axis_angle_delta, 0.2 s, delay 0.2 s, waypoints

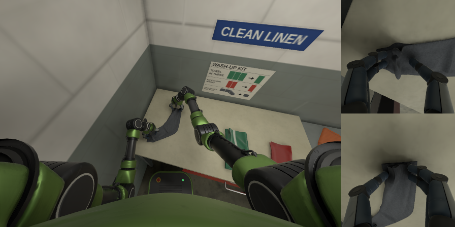R 667 -46 885, 0 -1 -100, -17 -99 1, 42, tips 0 -30 145, 12 29 146, -12 29 147. L 428 149 884, 0 0 -100, 37 -93 0, 46, tips 0 32 145, 12 -31 146, -12 -31 146. Base. Camera 103 1 1707, 53 0 -85, 1 -100 0

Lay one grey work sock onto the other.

right position: -0.1 0.0 -0.4; gripper: 4.3; thumb: 0.0 -0.1 0.0; index: 0.0 0.1 0.0; middle: 0.0 0.0 0.0
left position: 0.2 -0.3 -0.4; rotation: -0.90 -0.43 0.07 0.1; gripper: 4.7; thumb: 0.0 0.1 0.0; index: 0.0 0.0 0.0; middle: 0.0 0.0 0.0
base: 0.0 0.1 0.1
